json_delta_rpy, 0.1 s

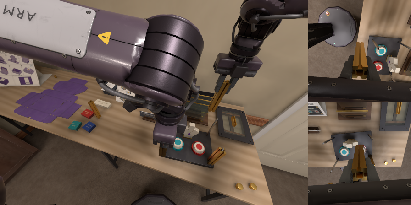R 477 -229 373, 0 0 -100, -17 -98 0, 24. L 300 -20 312, -1 0 -100, 98 -18 -1, 24. Base. Head 3 46. Camera 135 3 642, 70 4 -72, 5 -100 0

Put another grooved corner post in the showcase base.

{"right": {"position": {"x": 0.7, "y": -0.3, "z": -0.4}, "grip": 0.13}, "left": {"position": {"x": 7.7, "y": -3.2, "z": 2.9}, "grip": 0.13}}
